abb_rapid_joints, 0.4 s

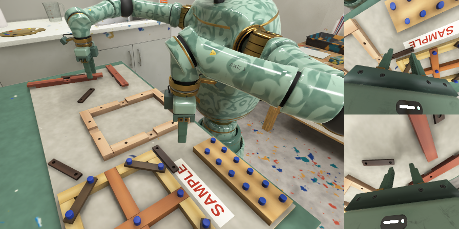R joints 112 35 -100 84 -114 104 35, 577 -199 77, -1 1 -100, -34 -94 0, 41. L joints 115 77 -91 131 140 -119 72, 382 321 110, 0 0 -100, 40 92 0, 46. Torso joints 241. Base. Camera 555 671 454, -31 -74 -60, -93 37 1
T_ROB_R: MoveAbsJ [112.0,34.7,-100.2,84.0,-113.8,104.4,35.4], vmax, fine, tool0;
T_ROB_R: g_MoveTo 41.1;
T_ROB_L: MoveAbsJ [114.9,76.6,-90.9,131.2,139.9,-119.1,72.2], vmax, fine, tool0;
T_ROB_L: g_MoveTo 45.7;
Set_torso [240.6];
Set_base [0.0,0.0,0.0];

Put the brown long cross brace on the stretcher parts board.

T_ROB_R: MoveAbsJ [111.8,30.6,-104.6,60.4,-110.6,103.9,1.3], vmax, fine, tool0;
T_ROB_L: MoveAbsJ [114.9,76.6,-91.0,131.1,139.9,-119.1,72.2], vmax, fine, tool0;
